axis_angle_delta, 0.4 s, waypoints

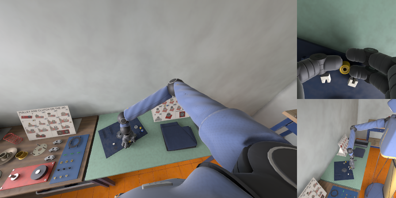R 559 24 789, 0 0 -100, -54 84 0, 7, tips 0 -18 157, 15 8 159, -15 15 159. Base. Camera 136 -28 1734, 69 -21 -69, -29 -96 0

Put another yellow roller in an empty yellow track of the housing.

position: 0.3 0.6 2.3; rotation: 0.30 0.60 -0.74 11.0; gripper: 0.0; thumb: 0.0 0.4 -0.2; index: 0.0 -0.2 0.0; middle: 0.0 -0.4 0.0
base: 0.0 0.0 0.0
